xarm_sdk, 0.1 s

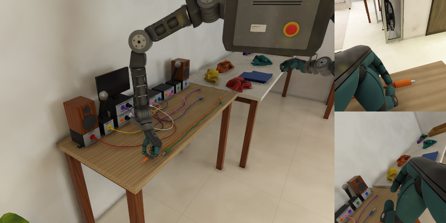R 345 -98 369, 8 89 -44, 99 -2 15, 9, tips 18 30 106, 18 64 108, 7 43 75, -10 40 66. L -224 439 30, -46 11 -88, 23 97 1, 0, tips 18 -36 106, 19 -53 108, 7 -44 67, -10 -42 59. Base. Camera -986 45 726, 83 32 -46, 36 -93 -1
right.set_servo_cartesian([344.8, -98.3, 369.0, 160.9, -62.2, 106.0])
right.set_gripper_position(76)
right.move_thumb(17.8, 29.8, 106.1)
right.move_index(17.6, 63.8, 107.7)
right.move_middle(6.6, 43.0, 74.5)
right.move_ring(-10.0, 40.2, 66.1)
left.set_servo_cartesian([-224.3, 438.9, 29.7, 179.6, -28.2, 166.8])
left.set_gripper_position(0)
left.move_thumb(17.8, -35.9, 105.7)
left.move_index(19.0, -53.0, 107.7)
left.move_middle(6.8, -43.8, 67.0)
left.move_ring(-10.2, -41.8, 59.5)
base.move(0.0, 0.0, 0.0)

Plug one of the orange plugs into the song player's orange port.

right.set_gripper_position(80)
right.move_thumb(17.9, 29.9, 106.1)
right.move_index(17.0, 64.0, 107.7)
right.move_middle(6.6, 43.1, 74.7)
right.move_ring(-10.1, 40.2, 66.2)
left.set_servo_cartesian([-228.2, 440.7, 29.7, 179.7, -28.2, 166.8])
left.set_gripper_position(2)
left.move_thumb(18.0, -37.2, 105.1)
left.move_index(19.2, -51.1, 106.8)
left.move_middle(6.8, -43.9, 67.2)
left.move_ring(-10.2, -41.5, 58.9)
base.move(3.6, -0.5, 0.1)
